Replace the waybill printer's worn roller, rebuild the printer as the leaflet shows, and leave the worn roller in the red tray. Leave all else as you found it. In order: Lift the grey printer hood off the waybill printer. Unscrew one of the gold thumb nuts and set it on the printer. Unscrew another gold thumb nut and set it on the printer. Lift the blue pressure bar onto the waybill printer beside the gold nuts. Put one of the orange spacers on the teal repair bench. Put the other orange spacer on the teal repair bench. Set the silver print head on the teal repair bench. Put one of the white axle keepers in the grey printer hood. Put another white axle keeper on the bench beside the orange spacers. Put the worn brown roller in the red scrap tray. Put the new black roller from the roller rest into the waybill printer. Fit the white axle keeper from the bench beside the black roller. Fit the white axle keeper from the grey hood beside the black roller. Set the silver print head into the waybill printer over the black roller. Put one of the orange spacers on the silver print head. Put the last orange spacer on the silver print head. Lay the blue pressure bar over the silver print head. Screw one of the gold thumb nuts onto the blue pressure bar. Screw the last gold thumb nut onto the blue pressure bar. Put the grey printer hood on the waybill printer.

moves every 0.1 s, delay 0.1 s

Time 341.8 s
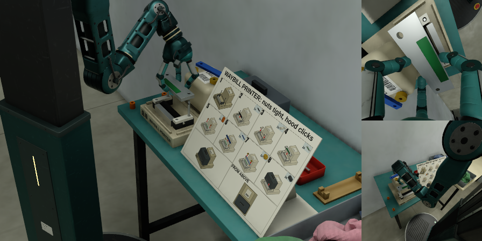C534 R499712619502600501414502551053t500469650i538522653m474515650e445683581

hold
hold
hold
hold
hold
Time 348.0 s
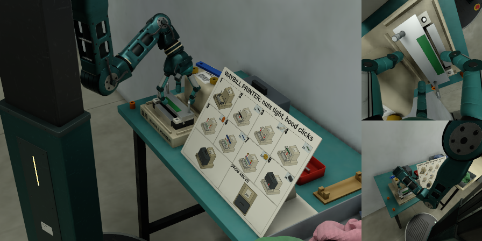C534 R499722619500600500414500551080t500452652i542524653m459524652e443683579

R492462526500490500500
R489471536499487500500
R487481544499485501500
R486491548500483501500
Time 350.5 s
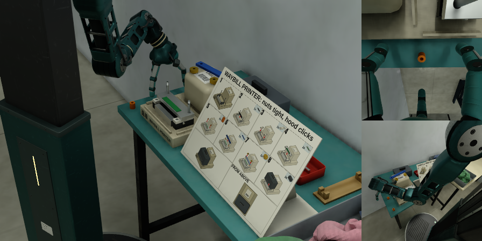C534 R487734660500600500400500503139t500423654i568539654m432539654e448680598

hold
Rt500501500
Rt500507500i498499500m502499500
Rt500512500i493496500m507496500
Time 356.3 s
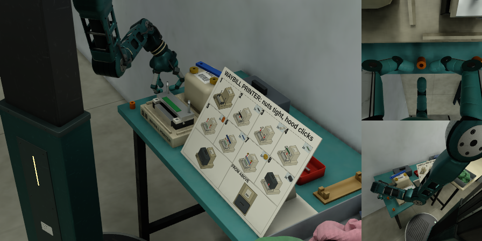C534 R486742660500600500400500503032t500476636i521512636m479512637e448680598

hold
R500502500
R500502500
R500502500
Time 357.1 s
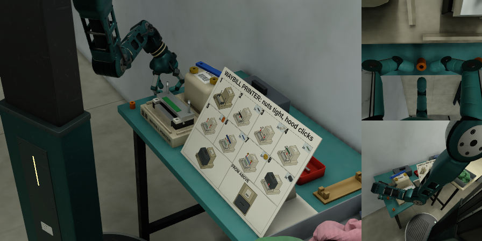C534 R486743660500600500400500503032t500476636i521512636m479512637e448680598

hold
R501505500
R501510500t500502500i498499501m503499500
R500512500t500508500i493496501m507496500
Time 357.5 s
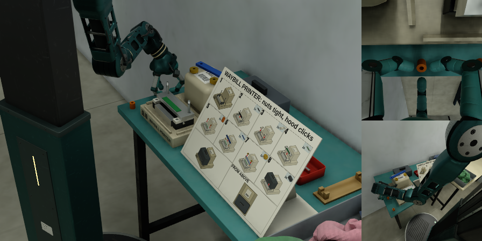C534 R486745660500600500400500503032t500476636i521512636m479512637e448680598

R500511500t500511500i490494500m511494500
R500507501t500508500i493496500m507496500
Rt500501499i497498498m503498498
Rt500501497i495497495m505497495
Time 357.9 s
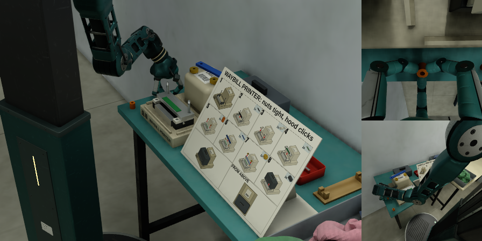C534 R487749660500600500400500503016t500484637i515508638m486508638e449680599

Rt500504496i492495493m508496493
hold
Ri493496495m507496495
Rt500503498
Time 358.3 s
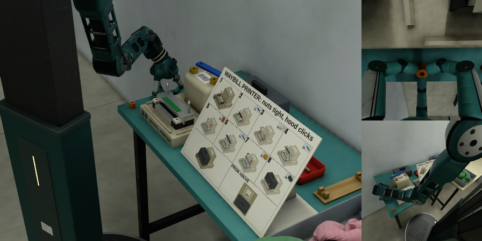C534 R487749660500600500400500503015t500484635i514508636m487508636e448680599

hold
hold
R500495500
R500488499
R500478498
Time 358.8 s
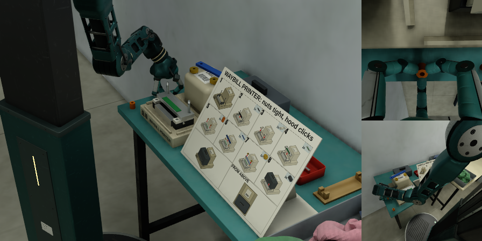C534 R487748660500600500400500503015t500484635i514508636m487508636e448680599

R501469497500501500500
R501461493500502500500
R501458488500504500500
R502458481500505500500
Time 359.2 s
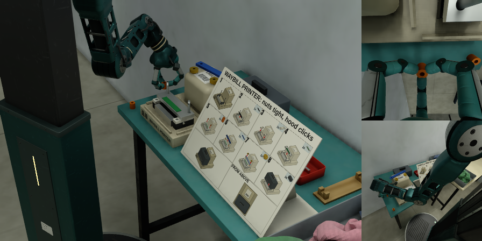C534 R487737659500600500400500504015t500484635i514508636m487508636e448681597

R504461475499507500500
R505466468499509501500
R505472464499511501500
R505483464499511500500
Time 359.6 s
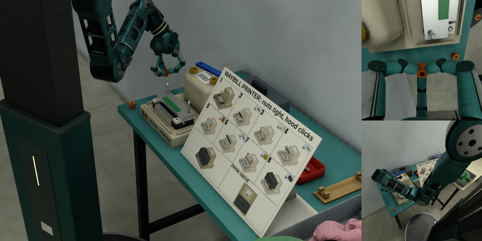C534 R488718648500600501401500515015t500484635i514508636m487508636e447682592

R505492467499509500500
R503501479499506500500
R501507491
R500507498
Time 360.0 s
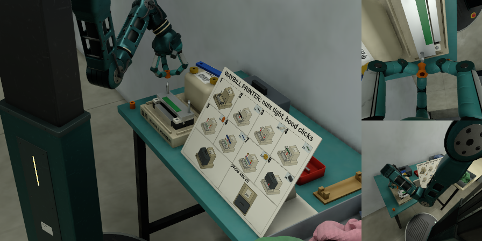C534 R490713635500600501404500528015t500484635i514508636m487508636e446683586

hold
hold
hold
R500500500501500502500
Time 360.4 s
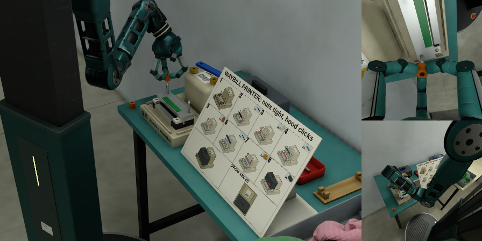C534 R490715634500600500404500528015t500484635i514508636m487508636e445683585

R501501501501500503500
R501501501
R500502500500500501500
R500504500
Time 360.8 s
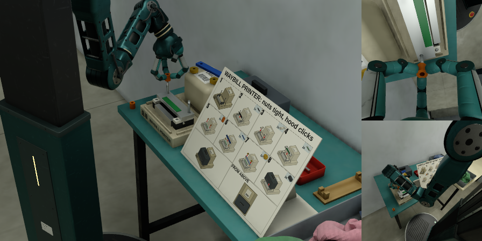C534 R490715634498600501404497528015t500484635i514508636m487508636e446683585

R500506500
R500508500
R500509500
R500509500
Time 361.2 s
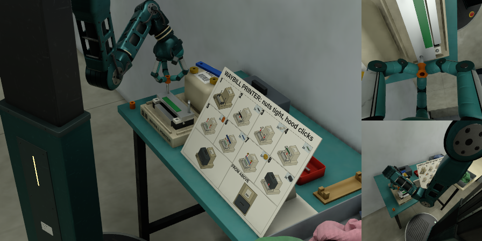C534 R490717634497600501404497528015t500484635i514508636m487508636e445683585

R500507500
R499504499
hold
R500502500
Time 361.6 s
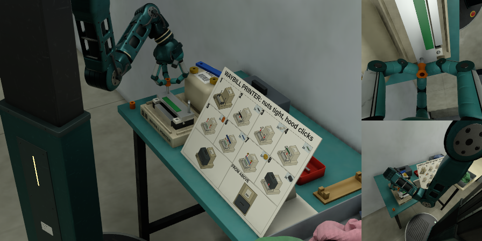C534 R490720634497600501404497528015t500484634i514508635m487508635e445683584

hold
R500500500
R500503500
R500507500
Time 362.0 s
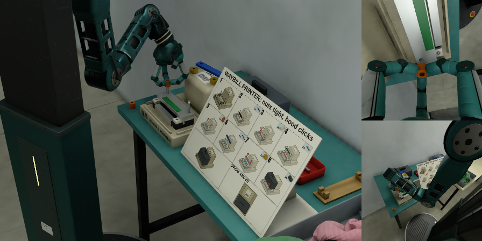C534 R490721634497600501404497528015t500484634i514508635m487508635e445683584

R500512500
R500515500t500502500i493495496m507495495
R500512500
R500508500
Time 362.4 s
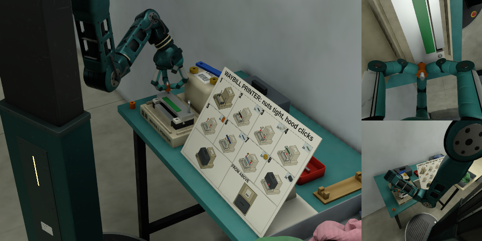C534 R490726634497600501404497528015t500484635i514508635m487508635e444683583

Rt500503498i493495495m507495495
Ri493495495m507495495
Ri493495495m507495495
Ri493495495m507495495
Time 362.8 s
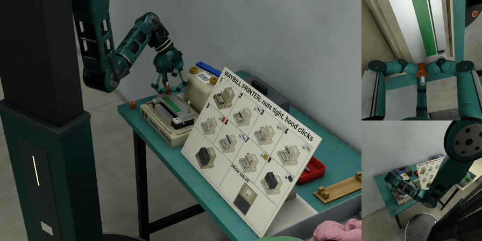C534 R490728634497600501404497528015t500484635i514508636m487508635e444683582

Rt500502499i495496496m505496496
Rt500501500i498499499m502499499
Rt500499500i501500500m499500500
Ri501501500m499501500
Rt500498500i502501500m498501500
Rt500497500i502501500m498501500
Rt500497500i502501500m498501500
Ri502501500m498501500
Rt500499501m498501500
Rt500499501
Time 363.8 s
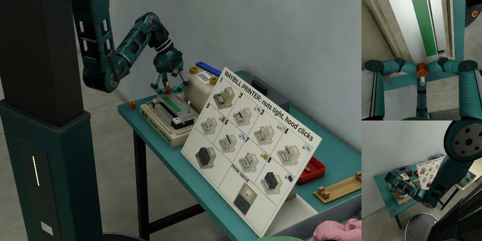C534 R490728634497600501404497528023t500480635i517510636m483510636e444683582

Rt500497501i503501500m497502500
R500494500t500496501i503502501m496502501
R499487500500499500500
R497475501500498500500i502501500
R491469503500497500500
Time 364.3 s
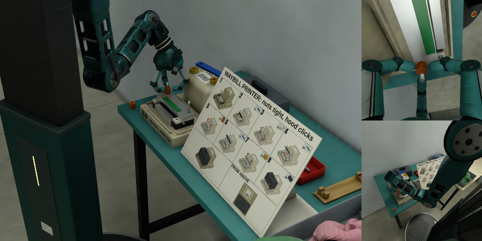C534 R490725634497600501404497528031t500476637i520512637m480512636e444683582

R477479508500493500500
R464496512500488499500
R460515513499487499500
R463529512500488499500
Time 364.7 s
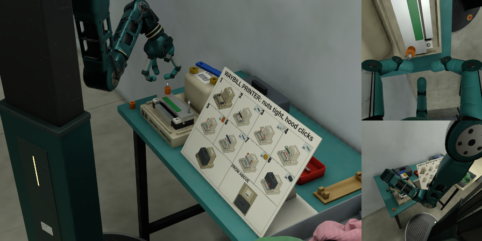C534 R480717638498600501401498517032t500475637i521512636m479512637e443683582

R466537511500489500500
R469539510500490500500
R473538509501491500500
R478534507501493500500
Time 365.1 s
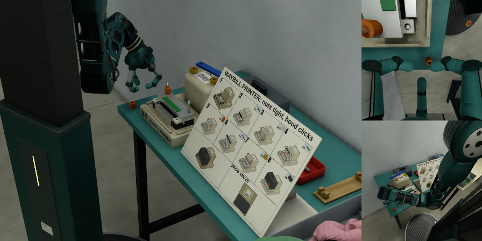C534 R465731643500600499400500500032t500475637i521512636m479512637e441683578

R487526504501496500500
R494516501500498500500
R498508500
hold
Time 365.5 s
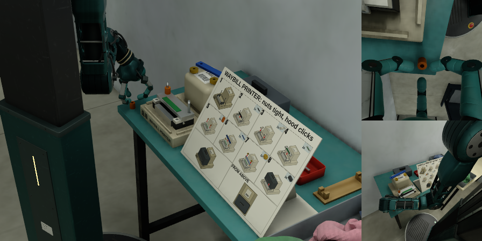C534 R459743644501600500400501492032t500475637i521512636m479512637e441683577

hold
hold
R501505500
R501510500t500504500i498499500m503498500
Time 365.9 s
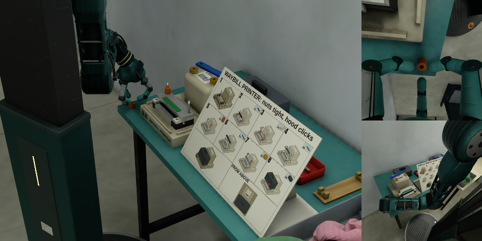C534 R458743645500600500400500492032t500475637i521512636m479512637e441683578

R500512500t500510500i493496500m508496500
R500511500t500513500i490494501m511494500
R500507500t500504499i495497500m504497499
Rt500500498i497499498m503498497
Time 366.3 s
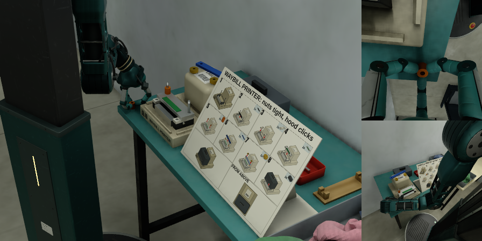C534 R459748645500600499400500492018t500484637i516509637m485509637e441683578

Rt500501497i495497495m505497495
Rt500504496i493496494m508495494
Rm507496495
Rt500503498
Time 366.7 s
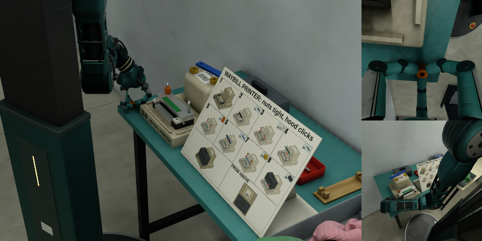C534 R459749645500600500400500492015t500485634i514508635m486508635e441683578

hold
Rt500503499
hold
hold
R500494500
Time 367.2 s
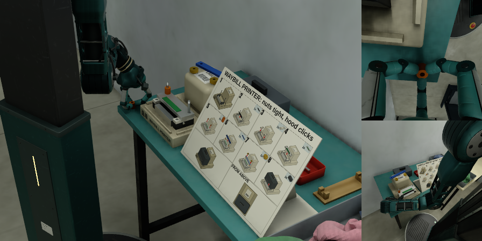C534 R459749645500600500400500492015t500485635i514508635m486508635e441683578

R501487499
R504476496500501500500
R508466493500502500500
R517464486500505500500
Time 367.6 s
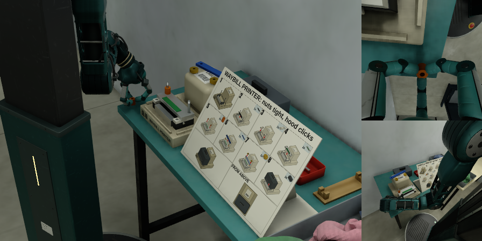C534 R459745644500600500400500492015t500485635i514508635m486508635e441683577

R526465479500508500500
R531469474500510500500
R533474471499510500500
R536478470499511500500
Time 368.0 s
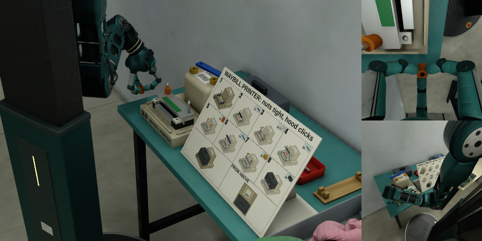C534 R468729637500600501400500502015t500485635i514508635m486508635e440683572

R537481470499512500500
R537483470499512499500
R538484469500511499500
R539486468500511499500
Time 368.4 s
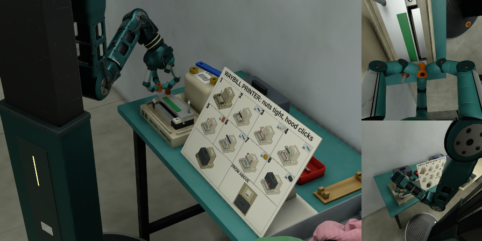C534 R485719622499600500402499521015t500485635i514508635m486508635e438683572

R539488468499512499500
R536492471499511499500i494496496m506495496
R531496475499510499500
R521502483499506499500i494496496m506495496
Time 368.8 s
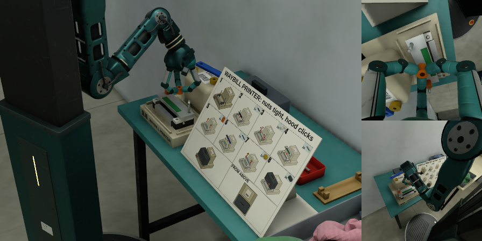C534 R501713609500600501407499537015t500485635i514508635m486508635e440683576

R510507493499503499500i494496496m506495496
R503506498i494496496m506495496
Ri494496496m506495496
R500500500500500500500i494496496m506495496
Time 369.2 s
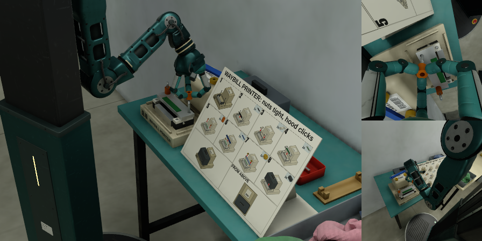C534 R507715604500600500410500543015t500485635i514508635m486508635e442683577

Ri494496496m506495496
Ri494495496m506495496
R500501500500500502500i494495496m506495496
R500501499501500503500i495495496m506495496
R500501499501500502500i495495496m506494496
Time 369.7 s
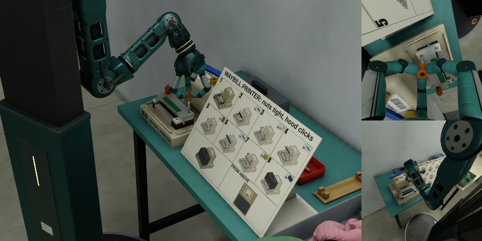C534 R507715604500600500410500543015t500485635i514508635m486508635e442683577

R500501500i495495496m506494496
R500504501i495495496m506494496
R500506500i495495496m506494496
R500508500i495495496m506494496
